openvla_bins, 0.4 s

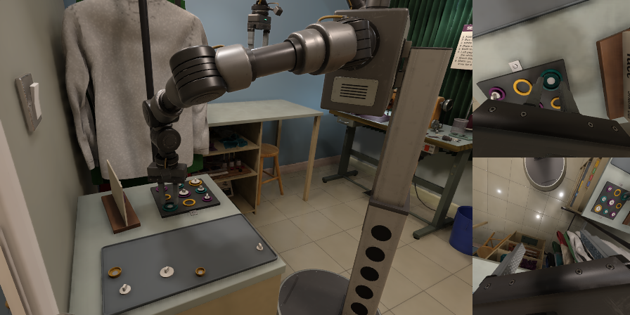R 87 -430 1087, -3 92 38, -52 31 -80, 110. L -212 135 870, -3 92 38, -100 -5 3, 30. Base. Camera 504, 3 -92 -38

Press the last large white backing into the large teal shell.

128 128 128 128 128 128 255 136 130 87 128 142 132 41 128 128 128
